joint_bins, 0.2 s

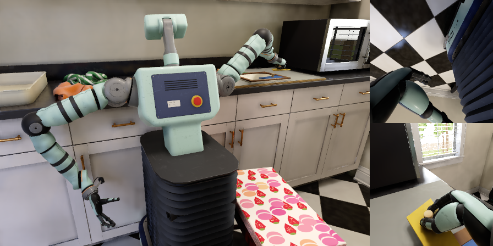R joints 28 137 -53 79 -106 48 -43, 403 -816 975, 59 -47 -65, -67 -74 -7, 0, tips 16 31 104, 18 48 106, 5 31 89. L joints -5 78 -64 107 -99 55 -126, -40 306 522, -59 -81 -4, 37 -31 87, 81, tips 13 10 103, 18 -89 104, 3 -89 105. Torso joints 83. Base. Camera -840 304 1201, 87 -32 -37, -35 -94 0

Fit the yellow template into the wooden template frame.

120 140 139 148 121 144 148 0 128 130 127 128 128 128 128 128 128 128 128 128 128 128 128 128 255 128 128 128 128 128 128 128 128 128 128 128 128 128
